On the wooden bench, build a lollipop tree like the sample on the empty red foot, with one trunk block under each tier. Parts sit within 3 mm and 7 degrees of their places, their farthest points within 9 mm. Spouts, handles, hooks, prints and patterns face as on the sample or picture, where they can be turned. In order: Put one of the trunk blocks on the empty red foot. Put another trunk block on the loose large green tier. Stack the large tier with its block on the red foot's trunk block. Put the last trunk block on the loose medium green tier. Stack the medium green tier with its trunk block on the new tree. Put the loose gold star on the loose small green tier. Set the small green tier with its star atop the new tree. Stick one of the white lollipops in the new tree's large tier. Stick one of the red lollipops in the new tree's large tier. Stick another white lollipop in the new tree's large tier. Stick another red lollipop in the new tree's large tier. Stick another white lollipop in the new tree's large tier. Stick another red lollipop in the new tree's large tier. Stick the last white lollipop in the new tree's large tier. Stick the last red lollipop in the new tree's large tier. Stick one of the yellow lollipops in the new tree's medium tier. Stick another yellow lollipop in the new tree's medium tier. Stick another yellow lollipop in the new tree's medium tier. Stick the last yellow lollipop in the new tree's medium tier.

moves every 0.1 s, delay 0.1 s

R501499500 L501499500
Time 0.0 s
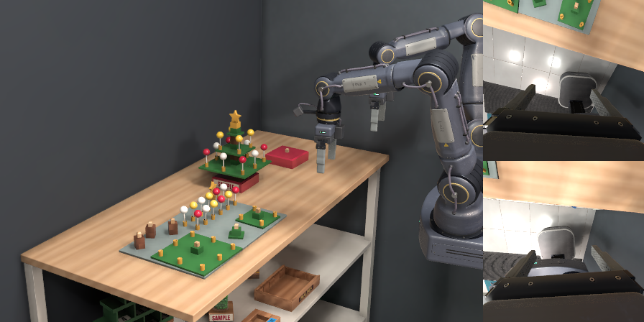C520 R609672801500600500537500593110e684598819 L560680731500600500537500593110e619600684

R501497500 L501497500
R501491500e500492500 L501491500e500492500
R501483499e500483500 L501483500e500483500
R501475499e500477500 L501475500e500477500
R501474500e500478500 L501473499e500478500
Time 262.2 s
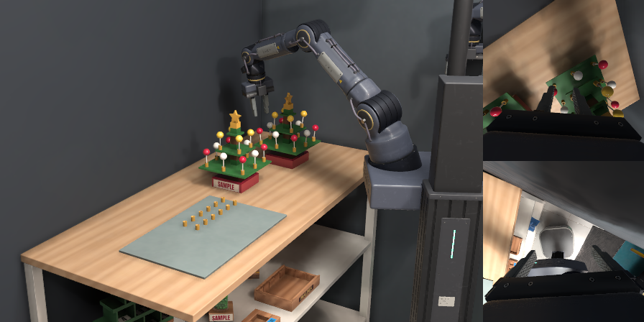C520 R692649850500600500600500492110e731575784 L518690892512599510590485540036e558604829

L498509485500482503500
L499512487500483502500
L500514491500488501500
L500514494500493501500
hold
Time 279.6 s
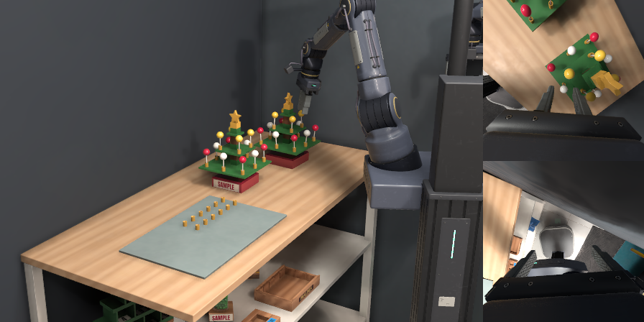C520 R692649850500600500600500491110e731575784 L554682872484599504472492596037e589578813

L499503490501481499500
L500505490501481499500
L500507491501481499500
L499508492501481500500
L500509494501480500500
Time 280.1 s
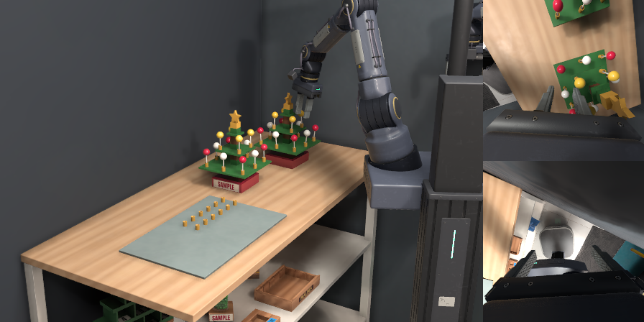C520 R692649850500600500600500491110e731575784 L554685868486599501441491580037e591578813

L500511495501485500500
L500512496501490499500
L500508497501495500500
hold
hold
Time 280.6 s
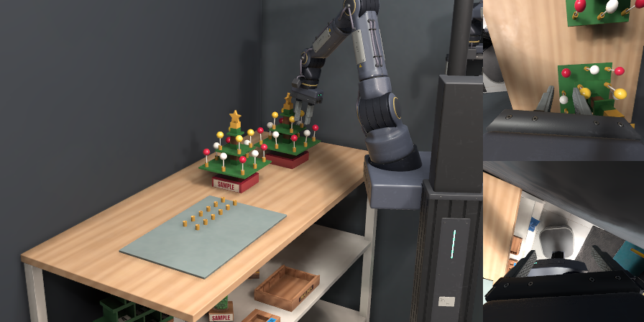C520 R692649850500600500600500492110e731575784 L554690866486599499426490567037e593579817

hold
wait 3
L500504500
L500508501
L500508501
L500504501
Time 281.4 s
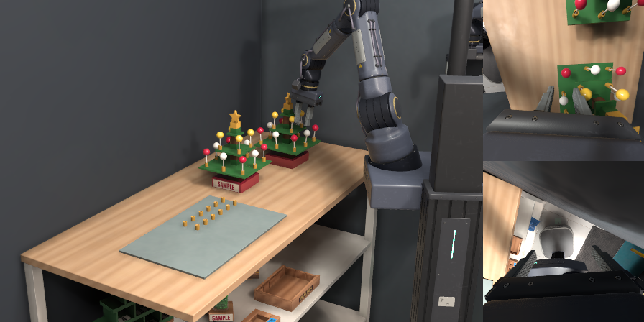C520 R692649850500600500600500492110e731575784 L554692867486599499427490567037e593580819

L499500501
hold
L499499500
L499499500
L498499500
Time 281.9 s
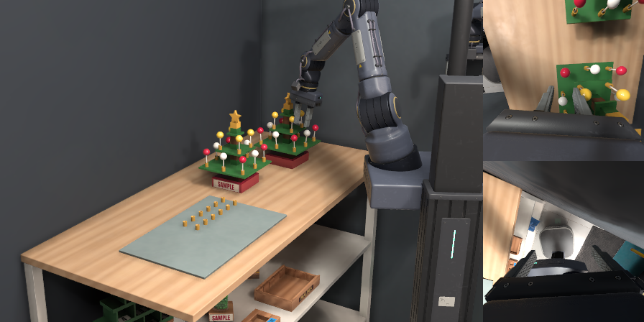C520 R692649850500600500600500492110e731575784 L553693867486599499427490567037e593581820

hold
L499499500
hold
L499498500
L499498500
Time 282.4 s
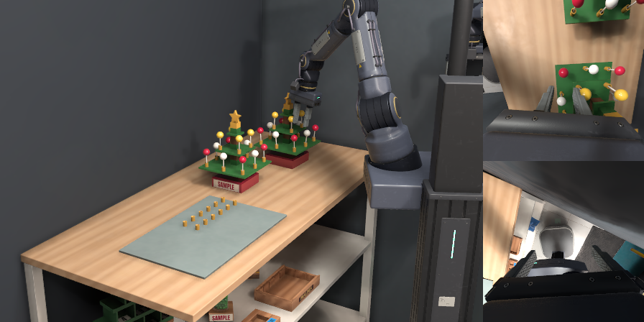C520 R692649850500600500600500491110e731575784 L552693868486599499427490567037e593581821

L499499500
hold
hold
L500499499
hold
hold
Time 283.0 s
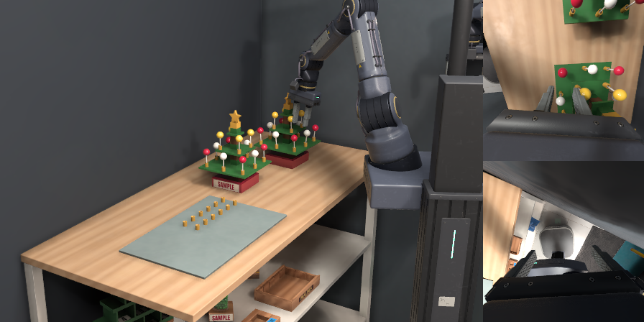C520 R692649850500600500600500492110e731575784 L552692868486599499427490567037e593581821

L502499498
L503498496
L503490496
L503481499
L507473507499497499500
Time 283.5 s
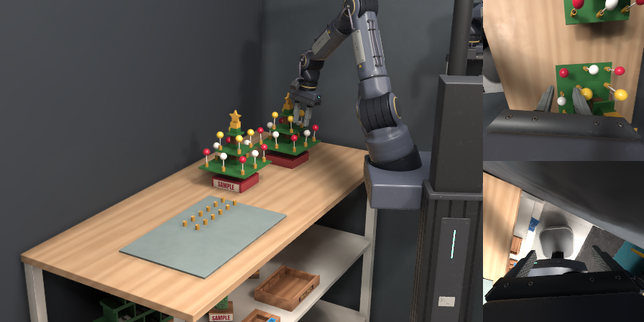C520 R692649850500600500600500491110e731575784 L553691867486599499427490567037e593580819

L514471516498494499496
L518478531497490499500
L518488543496487499500
L508495552495485499500
L496498555496485499500
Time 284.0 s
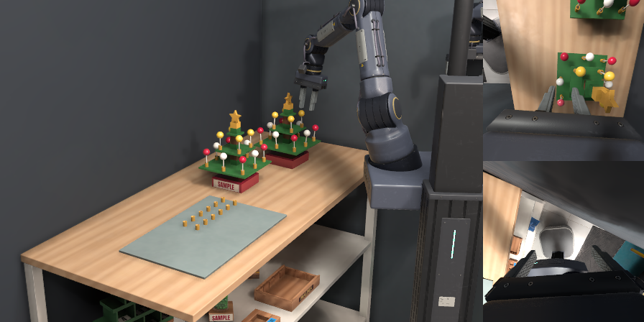C520 R692649850500600500600500491110e731575784 L559680879488599494419494558033e599582824

L487509550496485499500
L486521542496486498500
L489535530497487498500
L493541517498489499500
L497535506499493500500
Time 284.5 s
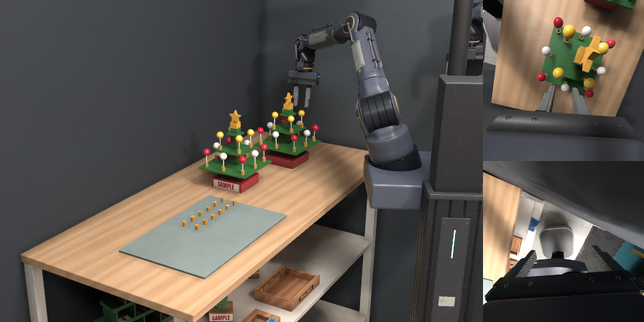C520 R692649850500600500600500492110e731575784 L555688903493598483406500535033e597604849

L499523502
L500510500500499500500
hold
hold
hold
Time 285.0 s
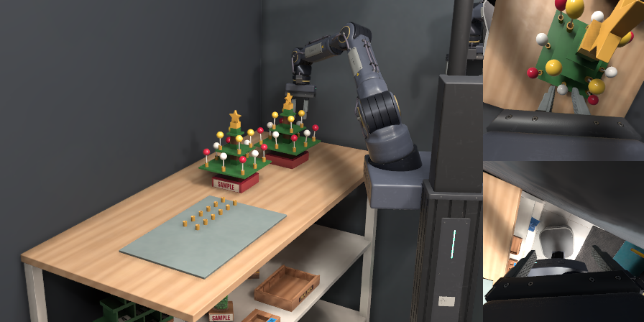C520 R692649850500600500600500492110e731575784 L554699905495598480404501528033e596612854

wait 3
L501507499
L501515499501500500500
L501519499
L500514499
L499508499
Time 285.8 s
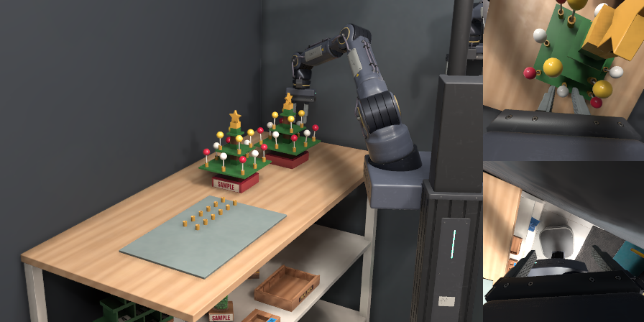C520 R692649850500600500600500492110e731575784 L555703905495598481404500529033e596613855

hold
L498499500
hold
L498499500
hold
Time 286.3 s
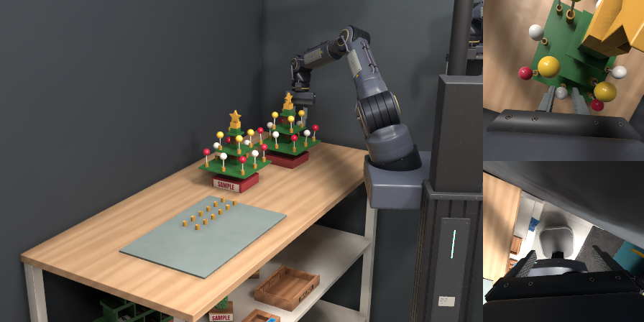C520 R692649850500600500600500492110e731575784 L554706905495598481404500529033e595615856

hold
hold
hold
L501498499500500501504
L503497499
L503491498500500500500
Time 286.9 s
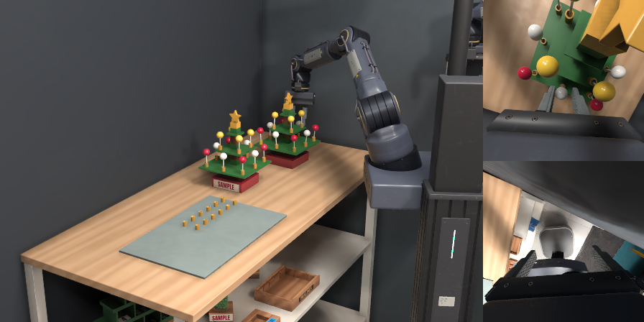C520 R692649850500600500600500492110e731575784 L554705905494598481404500529033e595615856

L501484498500501500500
L499479498500506500500
L500479499500512500496
L500482499500517500500
L500486499500519500500
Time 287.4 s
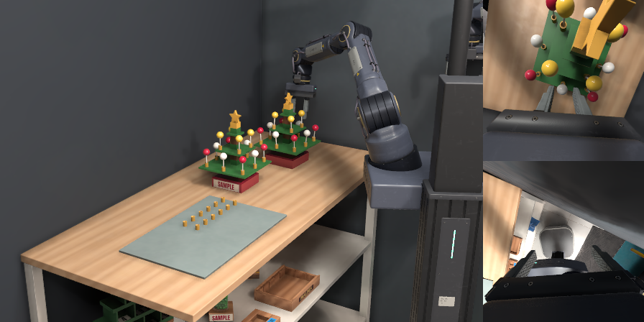C520 R692649850500600500600500492110e731575784 L554697905492598482408500539037e596611854

L499487499500519500500
L500487499500519500500
L500487498500519500500
L500488498500519500500
L500488498500519500500
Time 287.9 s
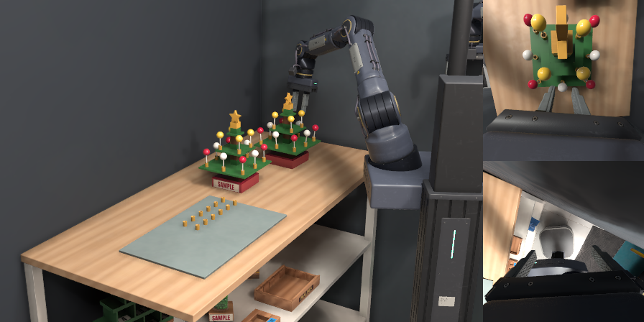C520 R692649850500600500600500492110e731575784 L554691905487598486426500568033e596605850

L500488497500519500500
L500487497500519500500
L500487496500519500500
L501488495500519500500
L501489494500519500500
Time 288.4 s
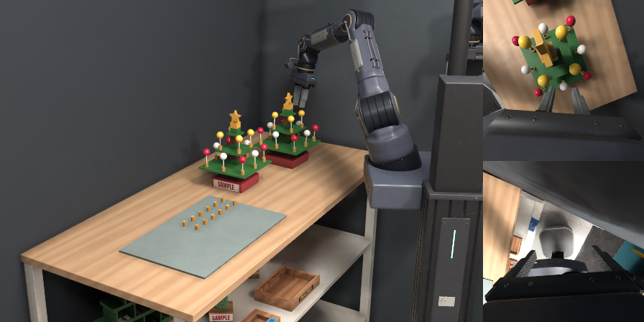C520 R692649850500600500600500492110e731575784 L553685904483598491454500589033e596599845

L501491493500518500500
L501492492500518500500
L501494490500519500500
L501496489500519500500
L502498488500519500500
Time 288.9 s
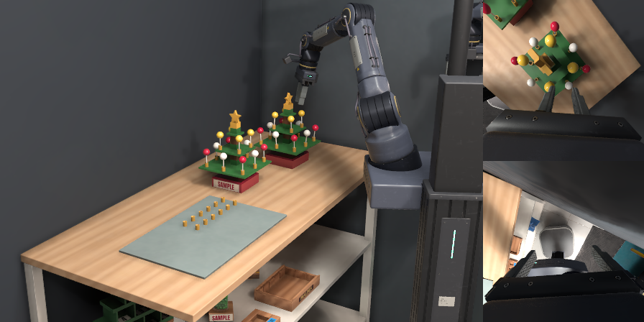C520 R692649850500600500600500492110e731575784 L554682900480598497486500599033e594592837

L502499488500519500500
L501500487500519500500
L501501487500518500500
L502505489500514500500
L502507491500509500500
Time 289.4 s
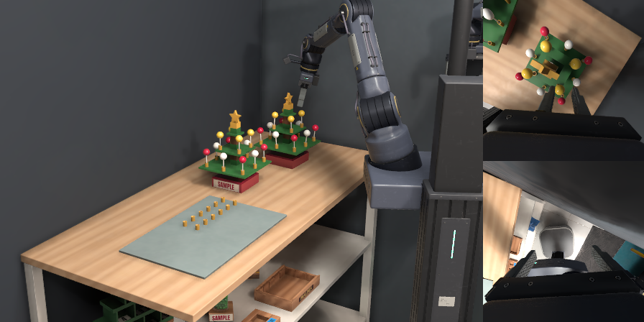C520 R692649850500600500600500492110e731575784 L554682895481598504518500598033e591586829

L501505494
L500502497500501500500
hold
L501499499
hold
hold
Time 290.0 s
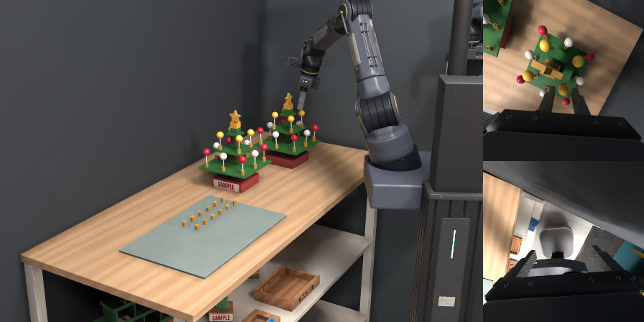C520 R692649850500600500600500492110e731575784 L555684893481598505524500597033e590585828

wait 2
L501508499
L501516499
L501519499
L500514499
L500507498
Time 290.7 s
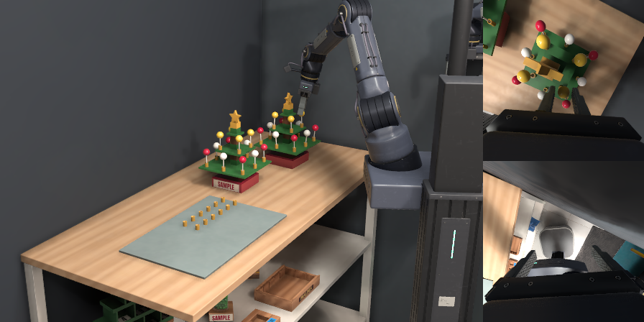C520 R692649850500600500600500492110e731575784 L555690893481598504524500597033e590587830

L500502497
L500499497
L499499497
hold
L499499497
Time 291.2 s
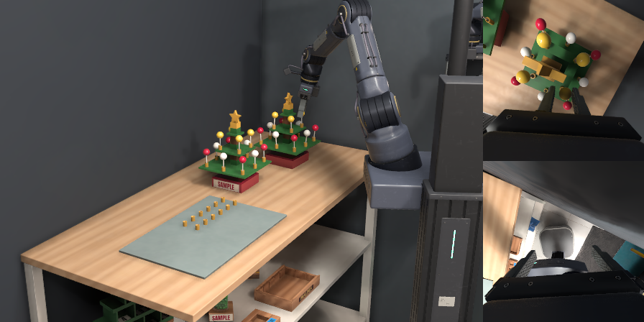C520 R692649850500600500600500492110e731575784 L555691892481598505524500597033e590587831

hold
L500498497
hold
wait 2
L500500500500500500504
L501498501
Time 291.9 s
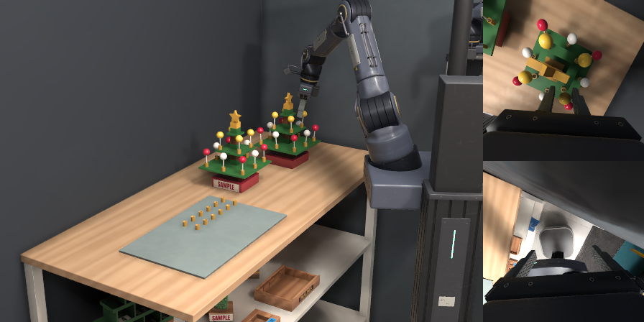C520 R692649850500600500600500491110e731575784 L554691891481598505524500597033e590587830

L501492501
L501483500
L502468499
L504457500
L508454501
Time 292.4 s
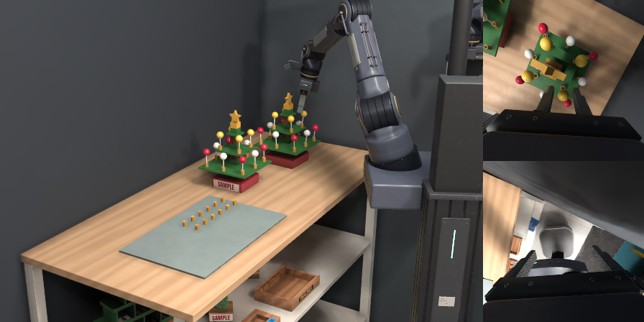C520 R692649850500600500600500491110e731575784 L555685892481598505524500597037e590585827

L510459502500500500540
L509469502500500500540
L506480501500500500539
L502491500
hold
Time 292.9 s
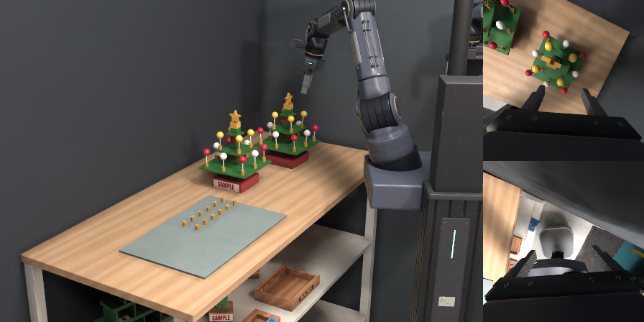C520 R692649850500600500600500491110e731575784 L559667893481598505524500597077e591581820

hold
hold
L501499499
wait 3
L502505502499502500460
L503512505498505499460
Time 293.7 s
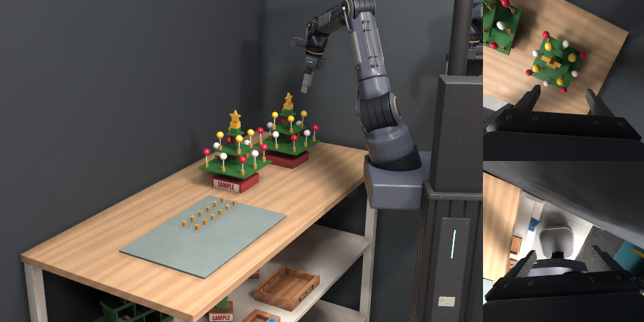C520 R692649850500600500600500491110e731575784 L559666893481598505524500597090e591581820

L505520509497509498460
L506525510496513498500
L507528511495515498500
L507529511495516498460
L505529509495516498500
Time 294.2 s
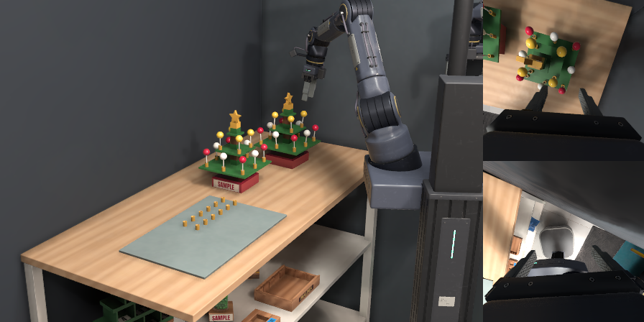C520 R692649850500600500600500491110e731575784 L562678899484599501543506590054e591586829

L504527507495514498500
L503522503497509499500
L502515501499504500500
L501506499
hold
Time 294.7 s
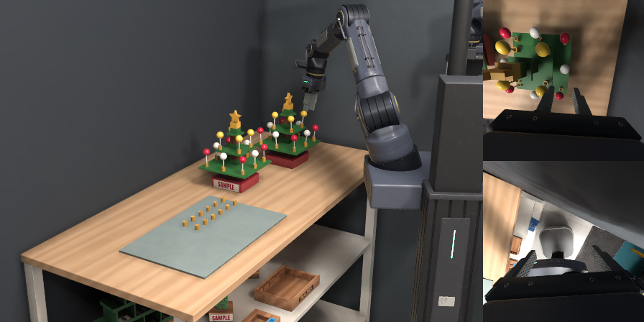C520 R692649850500600500600500492110e731575784 L563690902486599498558510581036e590592837

L500499499
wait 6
L501503498
L501507497
L500507497500501499500
L499504497
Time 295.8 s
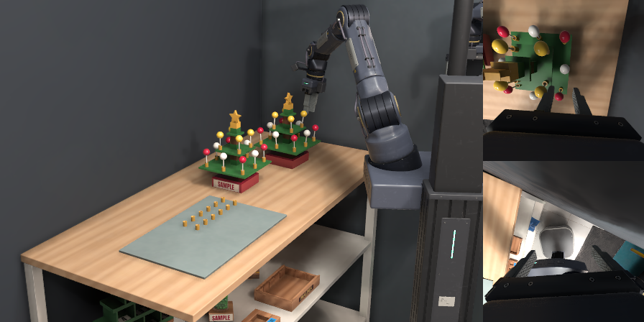C520 R692649850500600500600500491110e731575784 L563691901486599498558510581036e590593838

L499501497500500500500
L499499497
hold
L499499498
hold
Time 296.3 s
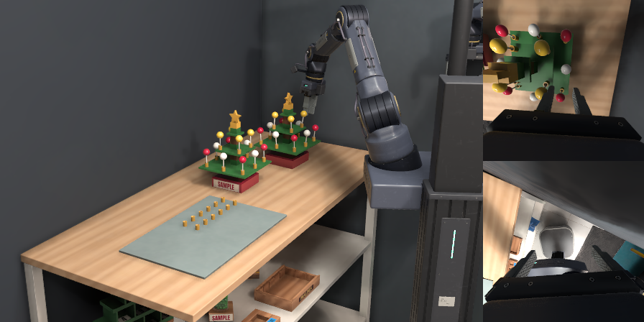C520 R692649850500600500600500491110e731575784 L563693900486599498558510581036e590593838

L500499498
L500499497
hold
L499499498
L499498498
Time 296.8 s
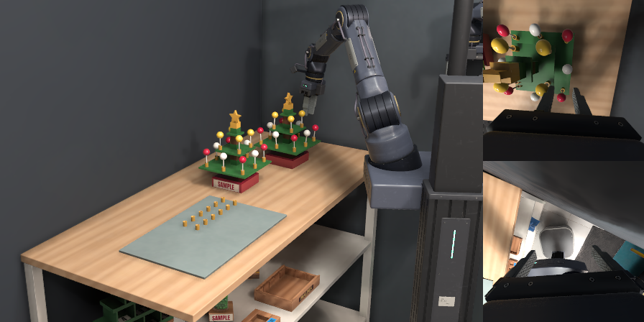C520 R692649850500600500600500492110e731575784 L562693900486599498558510581036e590593837

hold
hold
hold
hold
L502500501
L503499503
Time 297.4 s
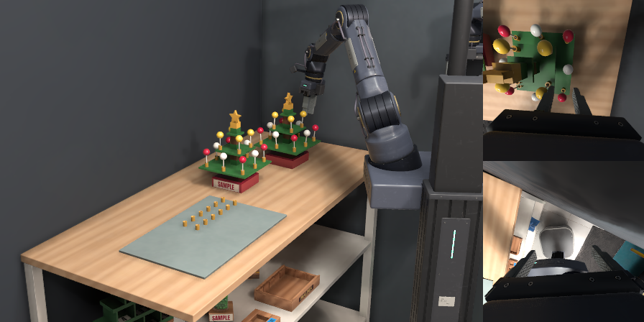C520 R692649850500600500600500491110e731575784 L562692899486599498558510581036e590593837

L503492502
L502482501
L503467502
L506457504
L509454506
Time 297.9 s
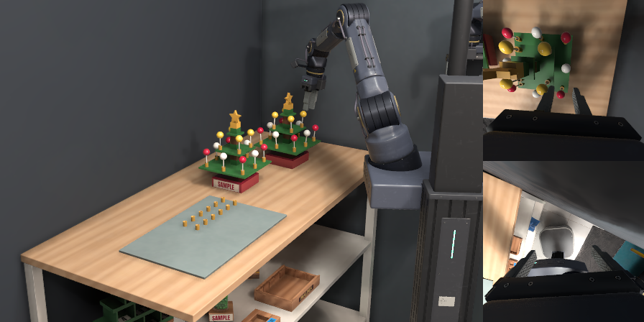C520 R692649850500600500600500491110e731575784 L563686901486599498558510581036e590591835

L511458507500500500540
L509470506500500500540
L506481504500500500540
L503491501500500500540
L501497499500500500540
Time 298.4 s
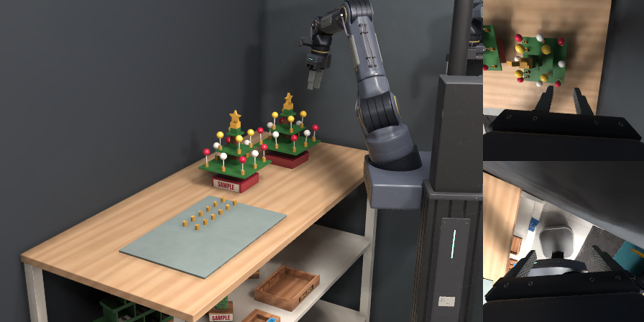C520 R692649850500600500600500492110e731575784 L567668904486599498558510581047e592588832

L500499498500500500529
hold
hold
hold
hold
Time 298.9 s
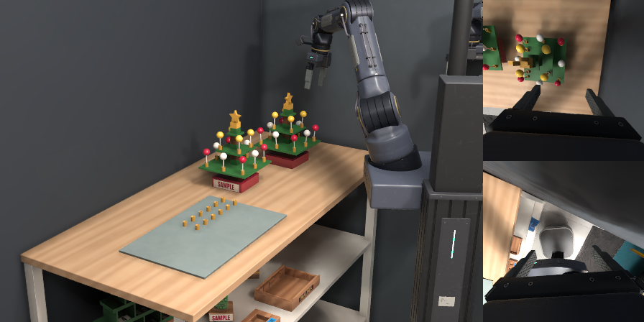C520 R692649850500600500600500491110e731575784 L568667904486599498558510581090e592588832

hold
hold
hold
hold
hold
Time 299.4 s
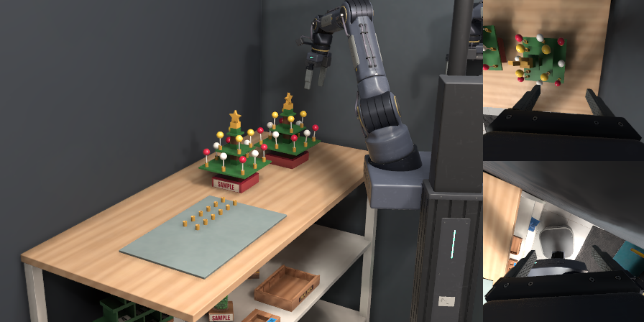C520 R692649850500600500600500491110e731575784 L568667904486599498558510581090e592588832

hold
hold
hold
hold
hold
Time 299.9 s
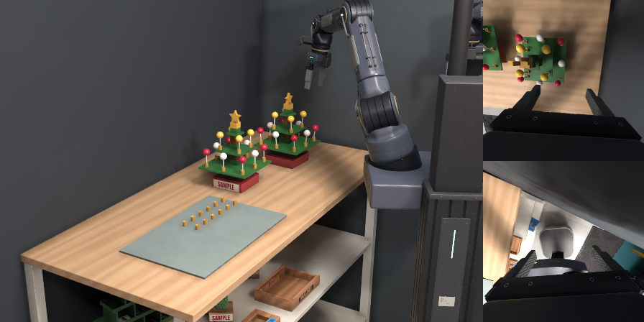C520 R692649850500600500600500491110e731575784 L568667904486599498558510581090e592588832

done
